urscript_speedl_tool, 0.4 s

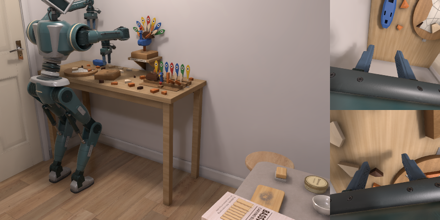R -468 573 2556, 0 100 -1, -34 -1 -94, 68. L -618 324 2779, 0 100 -1, -56 -1 -83, 45. Base. Camera 643, 0 36 93, 100 0 0

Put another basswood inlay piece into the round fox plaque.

speedl(in_tool([0.138, -0.158, 0.020, 0.01, 0.00, -1.21]), a=5) # right
rq_move(98) # right
speedl(in_tool([0.000, 0.000, 0.000, 0.00, 0.00, 0.00]), a=5) # left
rq_move(151) # left
set_base([0.000, 0.000, 0.000])
